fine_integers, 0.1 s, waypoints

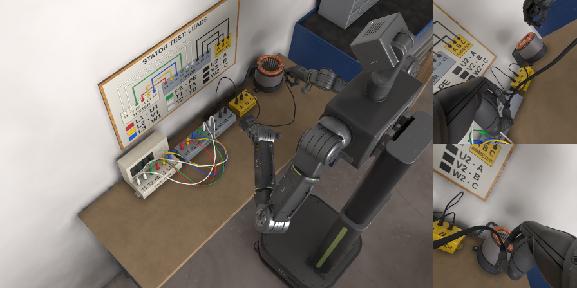R 443 -168 1002, 39 11 -91, 91 -22 36, 2, tips 15 28 91, 16 48 92, 6 38 52, -8 36 47, -18 35 43. L 408 117 980, 27 -5 -96, -83 50 -26, 2, tips 14 -29 91, 16 -48 92, 6 -38 53, -8 -36 47, -18 -35 43. Base. Camera -161 885 2383, 37 -38 -85, -71 -70 1
44292,-16840,100233,22645,18460,5663,222,1547,2842,9068,1558,4825,9189,550,3822,5227,-823,3610,4668,-1840,3504,4293,40782,11697,97968,-14497,25299,-2705,154,1356,-2862,9092,1559,-4779,9249,554,-3775,5297,-815,-3569,4690,-1822,-3488,4263,0,0,0

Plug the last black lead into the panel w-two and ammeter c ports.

48767,-12238,101087,24612,18298,7759,0,1784,4645,7864,1869,3224,8167,555,3729,5308,-834,3536,4720,-1788,3431,4363,42510,12751,101003,-15457,27642,-5353,0,1710,-4805,7882,1951,-2997,7982,554,-3776,5288,-822,-3584,4667,-1795,-3490,4262,19,-84,0
